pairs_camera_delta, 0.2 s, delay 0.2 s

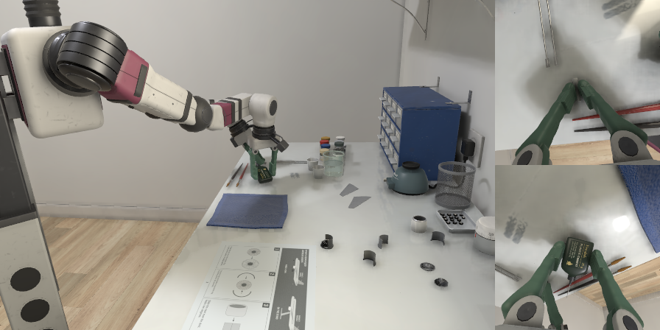R 49 22 1154, 1 90 44, -92 18 -36, 43. L 43 -14 1305, 53 82 22, -14 34 -93, 5. Camera 443, -6 -94 -33

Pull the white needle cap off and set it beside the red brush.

R: position x=+0 y=+0 z=+0 rotation rx=+0.0 ry=+0.0 rz=-0.1 grip=-8 | L: position x=+0 y=+0 z=-1 rotation rx=+0.0 ry=-0.1 rz=-0.1 grip=+15
